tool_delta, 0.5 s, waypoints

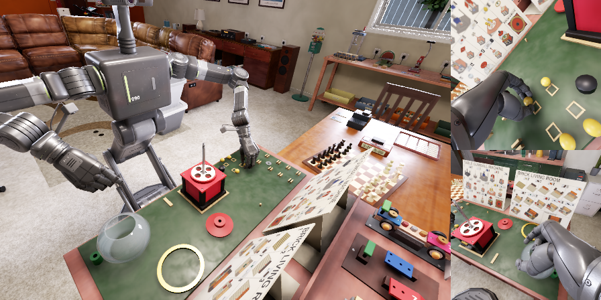R -285 438 434, 34 84 42, 78 0 -63, 23, tips 15 20 124, 15 73 126, 7 43 74, -10 40 66, -21 40 59. L 140 652 774, 0 100 0, -50 0 87, 16, tips 15 -31 125, 24 -60 126, 6 -62 125, -9 -40 64, -21 -39 58. Base. Camera 680, 4 59 80, 100 -7 0

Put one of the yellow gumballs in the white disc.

Rt500500500m500500499r500500500l500500500 L500500494500500500485t501494498i499503499m500504499r499499495l500499497 B500500500
